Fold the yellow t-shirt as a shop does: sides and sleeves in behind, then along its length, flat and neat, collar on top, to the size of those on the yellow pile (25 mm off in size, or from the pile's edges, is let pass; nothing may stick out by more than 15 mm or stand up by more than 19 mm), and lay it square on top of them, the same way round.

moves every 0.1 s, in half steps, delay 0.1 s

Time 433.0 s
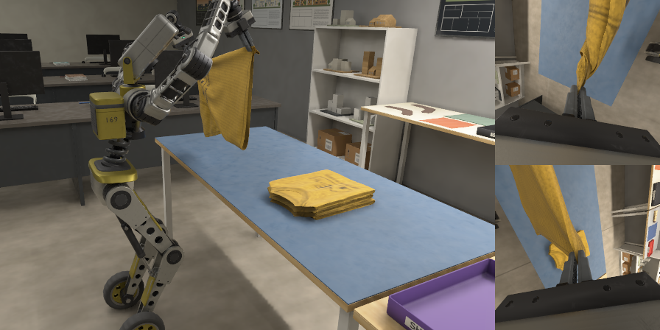C519 R504524651546585525575447540005e459533595 L429545791538590521421543457003e354543790

R500498498 L498498502
R500496496 L496496504
R501494492 L493494505
R501494490 L491494507
R501494490 L491494509
R501496492 L491494509
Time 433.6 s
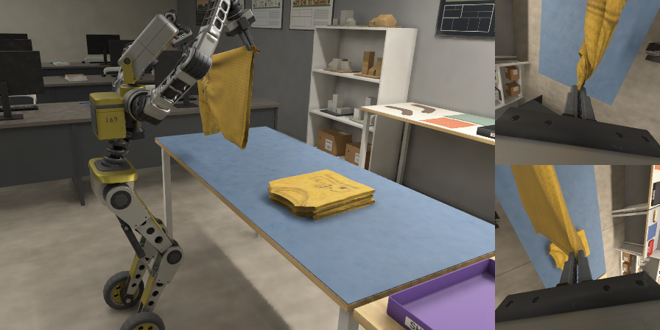C519 R504523649546585525575447540005e459533595 L428544792538590521421543457003e354543790

R501496492 L493494507
R501496494 L495496506
hold
R500498498
hold
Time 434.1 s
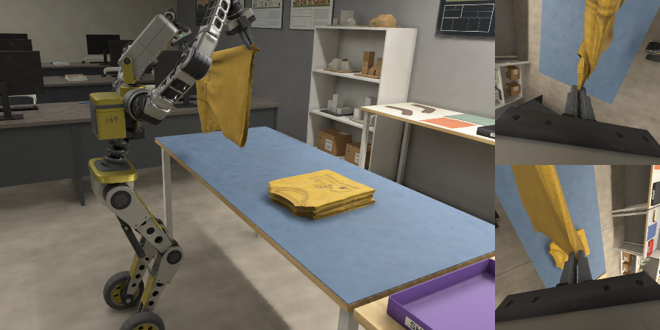C519 R505522648546585525575447540005e458533595 L426543793538590520421543457003e353543790

hold
hold
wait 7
R494500495500500498500 L492500497502500498500
R487500493503500494500 L485500492503500494500
R479500488503500492500 L479500490505500492500
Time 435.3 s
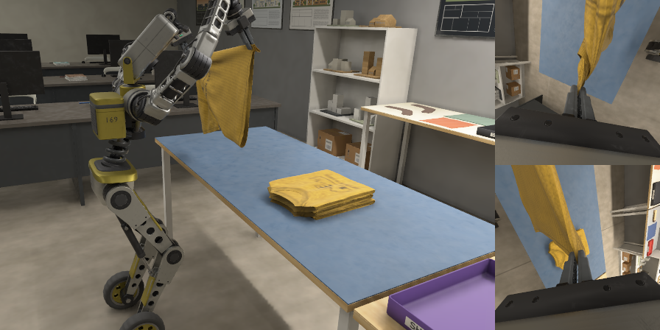C519 R504522648547585525575447540005e458533594 L426543793539590521421544458003e353543790

R475500487503500492500 L477502490505500492500
R473500485503500494500 L473502487505500492500
R471498485505500492500 L469500485505500490500e466514500
R468498482505500490500 L468500482505500488500
R464500480505500490500e483514468 L464502482507500489500
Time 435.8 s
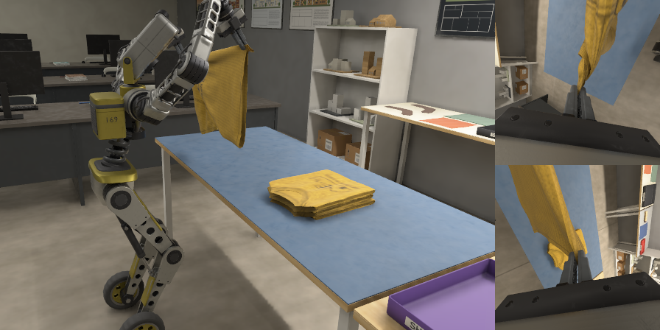C519 R498522644552580528571441538005e456536588 L420543790546585525425552460003e345547791

R462500480505500490500 L462504482507500489500
R460500480505500490500 L460502480507500487500
R458500479505500490500 L458502477507500487500
R456500477505500488500 L456504477507500487500
R452502475505500488500 L452508475507500487500
